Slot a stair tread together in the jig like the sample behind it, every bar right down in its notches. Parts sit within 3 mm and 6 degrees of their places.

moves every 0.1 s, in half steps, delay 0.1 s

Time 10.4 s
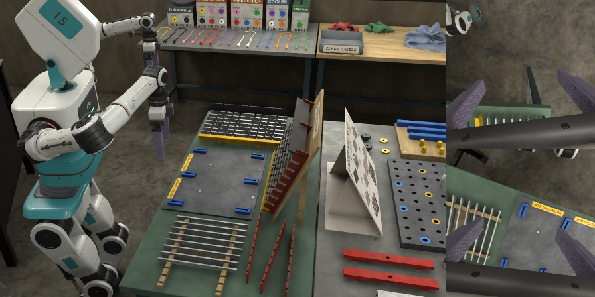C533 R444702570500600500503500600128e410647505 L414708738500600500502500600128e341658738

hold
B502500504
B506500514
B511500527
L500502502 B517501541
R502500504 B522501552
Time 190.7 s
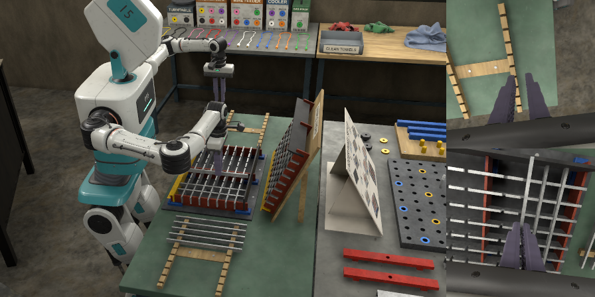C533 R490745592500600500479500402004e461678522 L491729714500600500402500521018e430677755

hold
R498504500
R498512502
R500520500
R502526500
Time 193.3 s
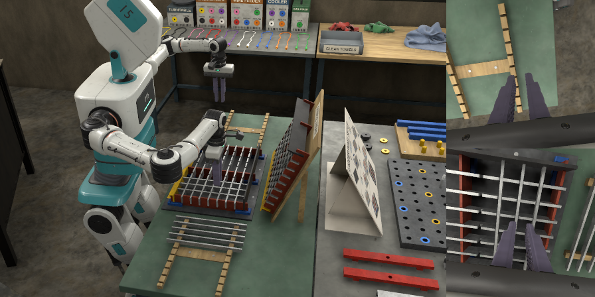C533 R489746578500600500479500402018e455680513 L491729714500600500402500521018e430677755

R487500397498500500500e431494432
R487500395e430492440
R487500395e426496447
R487500395
R487500395
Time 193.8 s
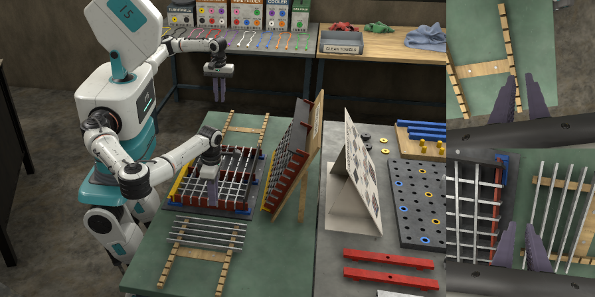C533 R485746548501600500479500402018e435679495 L491729714500600500402500521018e430677755

R487502395
R487506397
R488522407
R489536421
R493542448
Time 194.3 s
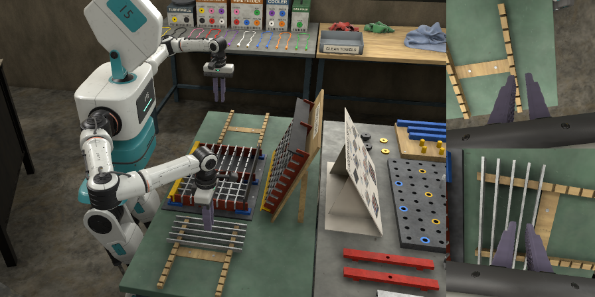C533 R482751519500600500479500402018e414680486 L491729714500600500402500521018e430677755

R498538476
R501524492
R500508498
hold
hold
R500518502
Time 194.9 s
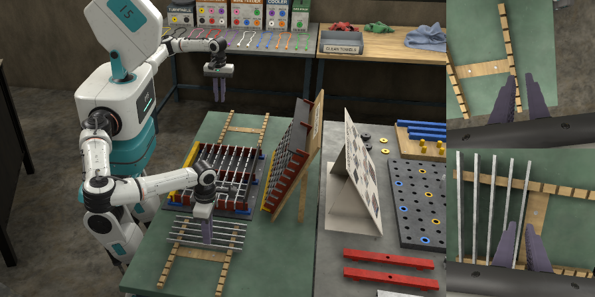C533 R481756516500600500479500402018e413682485 L491729714500600500402500521018e430677755

R500534502
R500538500
R500530500502500500500
R500516502
hold
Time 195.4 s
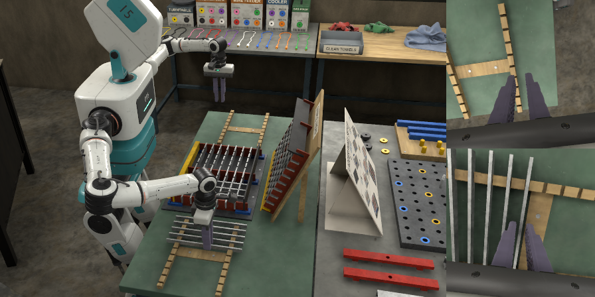C533 R481764516500600500479500402018e414684486 L491729714500600500402500521018e430677755

R500500500
R500500500500500500483
hold
hold
hold
hold
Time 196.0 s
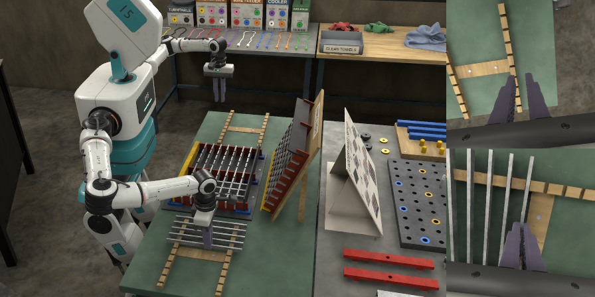C533 R481764516500600500479501402005e414684485 L491729714500600500402500521018e430677755

hold
R500496500
R500476500
R500452500e498482498
R500432506e498476498
R501422516
R505426544
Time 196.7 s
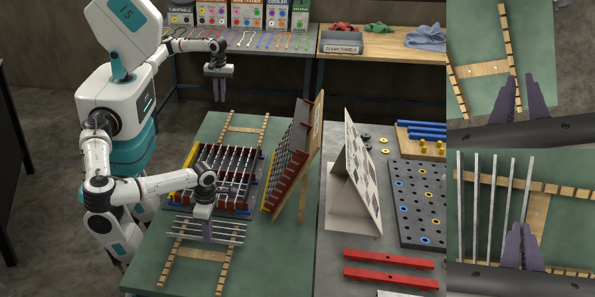C533 R481752517500600500479501402004e413680485 L491729714500600500402500521018e430677755

R511438571
R514462591
R513486603
R513498607500500500500e572496533
R515500607e575494539
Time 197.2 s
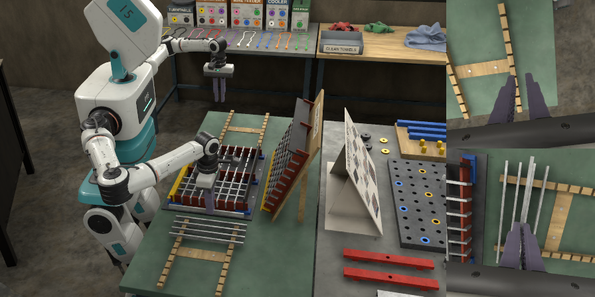C533 R484741537500600500478500402004e425678490 L491729714500600500402500521018e430677755

R515500607e577494549
R513500607e573496551
R513500605e572498559
R515500605e568498564
R515500605e567496574
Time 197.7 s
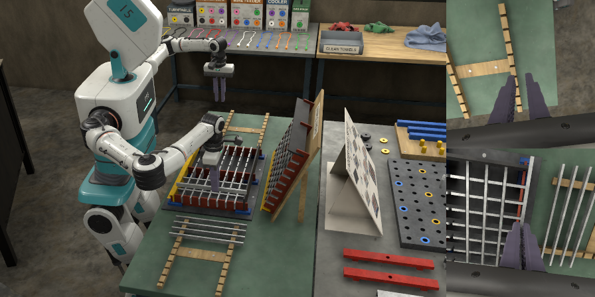C533 R488742569500600500478500402004e450677508 L491730714500600500402500521018e430678755

R515498607e561496576
R513502603
R512506593
R509512570
R505516544
